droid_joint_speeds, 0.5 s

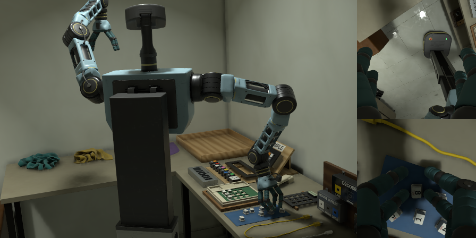R joints 58 74 -122 102 54 -56 -89, 209 -454 42, -24 -29 -93, -76 65 -1, 20, tips 19 -18 131, 19 18 131, -19 19 131, -19 -19 131. L joints 153 30 -142 51 136 -115 96, 470 346 710, 0 0 -100, 0 -100 0, 112, tips 19 66 131, 19 -66 131, -19 -66 131, -19 66 131. Torso joints 885. Base. Camera -1552 -482 836, 95 22 -22, 22 -97 -6

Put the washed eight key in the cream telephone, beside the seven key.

[-0.03, -0.04, 0.00, -0.05, 0.00, 0.03, 0.01, 0.98, 0.000, 0.019, -0.004, 0.000, -0.025, -0.006, 0.000, -0.024, -0.006, 0.000, 0.026, -0.005, 0.00, 0.00, 0.00, 0.00, 0.00, 0.00, 0.00, 0.00, 0.000, 0.000, 0.000, 0.000, 0.000, 0.000, 0.000, 0.000, 0.000, 0.000, 0.000, 0.000, 0.000, 0.000, 0.000, 0.000]
